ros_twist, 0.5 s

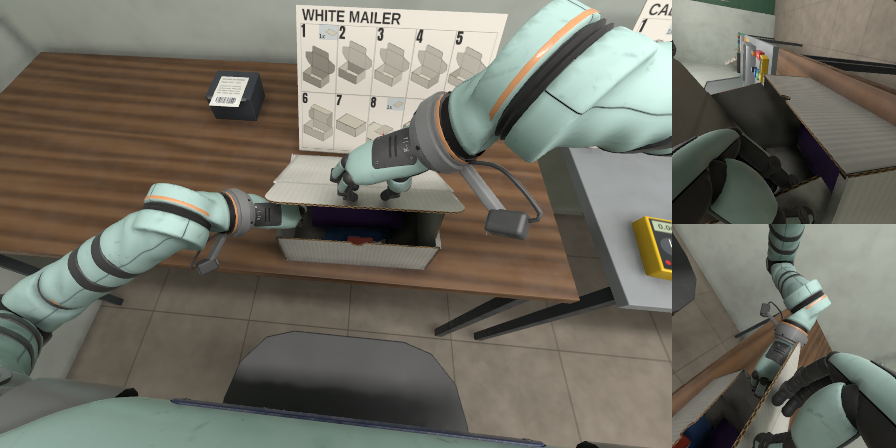R 332 -10 276, 25 0 -97, -1 100 0, 27, tips 13 19 104, 18 59 105, 3 58 105. L 380 114 133, 62 -2 -78, -4 100 -6, 1, tips 14 -21 104, 19 -34 102, 4 -35 103. Base. Head 6 54. Camera 129 8 568, 47 6 -88, 10 -100 -1

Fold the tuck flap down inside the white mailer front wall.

right_twist: {linear: {x: 0.000, y: 0.000, z: 0.000}, angular: {x: 0.00, y: 0.00, z: 0.00}}
right_gripper: {position: 0.026}
right_thumb: {thumb_x: 0.000, thumb_y: 0.000, thumb_z: 0.000}
right_index: {index_x: 0.000, index_y: 0.000, index_z: 0.000}
right_middle: {middle_x: 0.000, middle_y: 0.000, middle_z: 0.000}
left_twist: {linear: {x: -0.007, y: 0.014, z: 0.002}, angular: {x: -0.04, y: 0.05, z: -0.07}}
left_gripper: {position: 0.033}
left_thumb: {thumb_x: -0.002, thumb_y: 0.020, thumb_z: 0.000}
left_index: {index_x: 0.003, index_y: -0.042, index_z: 0.006}
left_middle: {middle_x: 0.000, middle_y: -0.037, middle_z: 0.003}
cmd_vel: {linear: {x: 0.000, y: 0.000}, angular: {z: 0.000}}
head: {pan: 0.00, tilt: 0.00}
